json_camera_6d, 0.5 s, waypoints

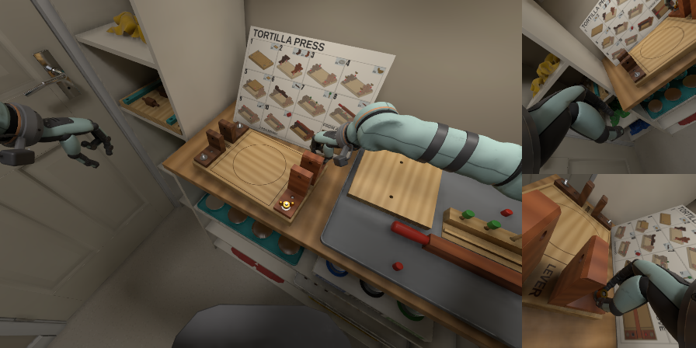R 160 -42 580, 0 60 80, -53 -67 51, 7, tips 12 26 104, 13 54 105, 6 38 53. L -331 -36 430, 0 60 80, -37 74 -56, 12, tips 12 -22 104, 13 -57 106, 6 -36 62. Base. Camera 497, 0 -61 -80
{"right": {"position": [0.160, -0.042, 0.580], "rotation": [-0.847, 0.425, -0.320, -0.532, -0.674, 0.512], "gripper": 0.007, "thumb": [0.012, 0.026, 0.104], "index": [0.013, 0.054, 0.105], "middle": [0.006, 0.038, 0.053]}, "left": {"position": [-0.331, -0.036, 0.430], "rotation": [0.929, 0.294, -0.223, -0.369, 0.740, -0.562], "gripper": 0.012, "thumb": [0.012, -0.022, 0.104], "index": [0.013, -0.057, 0.106], "middle": [0.006, -0.036, 0.062]}, "base": [0.000, 0.000, 0.000]}

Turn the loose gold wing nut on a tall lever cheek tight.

{"right": {"position": [0.160, -0.043, 0.580], "rotation": [-0.847, 0.425, -0.319, -0.532, -0.674, 0.513], "gripper": 0.027, "thumb": [0.013, 0.013, 0.105], "index": [0.013, 0.067, 0.105], "middle": [0.006, 0.037, 0.062]}, "left": {"position": [-0.331, -0.036, 0.430], "rotation": [0.929, 0.294, -0.223, -0.369, 0.739, -0.563], "gripper": 0.012, "thumb": [0.012, -0.021, 0.104], "index": [0.013, -0.058, 0.106], "middle": [0.006, -0.037, 0.062]}, "base": [0.000, 0.000, 0.000]}
